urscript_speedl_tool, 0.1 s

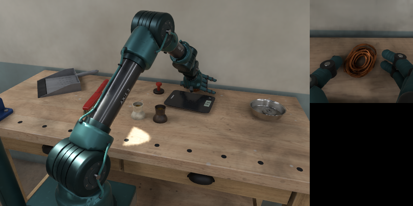R 221 542 1170, 28 70 65, 95 -13 -28, 66, tips 0 -42 141, 35 101 130, 12 42 143, -12 42 143, -35 100 131. Camera 562, 0 48 88, 100 0 0

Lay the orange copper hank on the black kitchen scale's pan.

speedl(in_tool([-0.011, 0.001, 0.022, 0.00, 0.00, 0.00]), a=5)
rq_move(130)
set_thumb([0.000, 0.023, -0.047])
set_index([0.000, 0.000, 0.000])
set_middle([0.000, -0.034, -0.051])
set_ring([0.000, -0.039, -0.051])
set_little([0.000, -0.008, 0.018])
